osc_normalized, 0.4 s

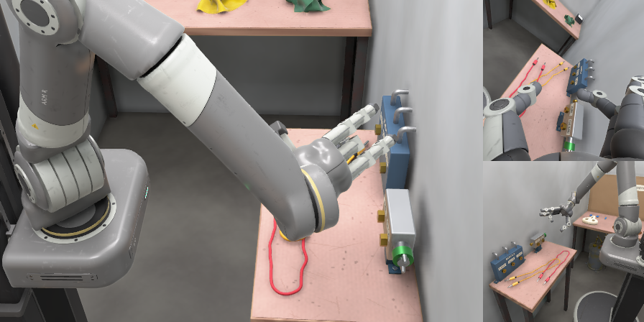R 488 75 260, 14 87 -48, 84 15 52, 64, tips 0 -54 176, 30 121 160, 0 33 162, -30 121 160. Camera 422 -754 969, -6 76 -65, 100 5 -4

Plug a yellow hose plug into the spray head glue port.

[0.128, 0.330, -0.202, -0.291, -0.300, 0.220, 0.47, 0.000, 0.089, -0.116, 0.000, 0.000, 0.000, 0.000, -0.019, -0.002, 0.000, 0.000, 0.000]
